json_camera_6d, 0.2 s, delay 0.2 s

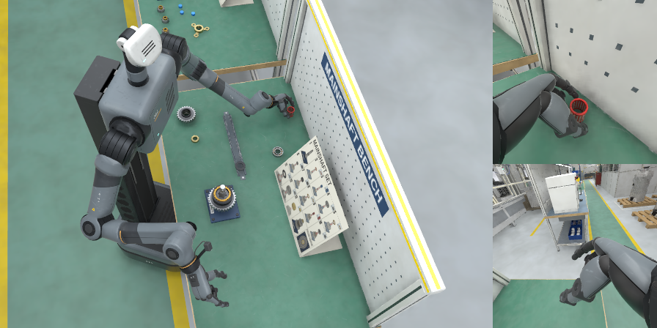R -75 403 1510, 62 33 71, -1 91 -41, 48, tips 17 2 124, 28 90 125, 6 44 75, -13 40 66. L 210 -264 2324, 55 59 59, -25 79 -55, 36, tips 17 -10 124, 27 -82 125, 6 -44 75, -13 -40 67. Base. Camera 1922, 6 -48 -87
{"right": {"position": [-0.075, 0.403, 1.510], "rotation": [0.783, -0.252, -0.568, -0.006, 0.911, -0.413], "gripper": 0.048, "thumb": [0.017, 0.002, 0.124], "index": [0.028, 0.090, 0.125], "middle": [0.006, 0.044, 0.075], "ring": [-0.013, 0.040, 0.066]}, "left": {"position": [0.210, -0.264, 2.324], "rotation": [0.793, -0.158, -0.588, -0.252, 0.794, -0.553], "gripper": 0.036, "thumb": [0.017, -0.010, 0.124], "index": [0.027, -0.082, 0.125], "middle": [0.006, -0.044, 0.075], "ring": [-0.013, -0.040, 0.067]}, "base": [0.000, 0.000, 0.000]}

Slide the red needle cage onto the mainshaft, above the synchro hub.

{"right": {"position": [-0.076, 0.403, 1.510], "rotation": [0.783, -0.252, -0.568, -0.006, 0.911, -0.413], "gripper": 0.048, "thumb": [0.017, 0.002, 0.124], "index": [0.027, 0.091, 0.125], "middle": [0.006, 0.044, 0.075], "ring": [-0.013, 0.041, 0.066]}, "left": {"position": [0.209, -0.264, 2.324], "rotation": [0.793, -0.159, -0.588, -0.251, 0.794, -0.553], "gripper": 0.029, "thumb": [0.017, -0.015, 0.124], "index": [0.027, -0.077, 0.125], "middle": [0.006, -0.044, 0.075], "ring": [-0.013, -0.040, 0.067]}, "base": [0.000, 0.000, 0.000]}
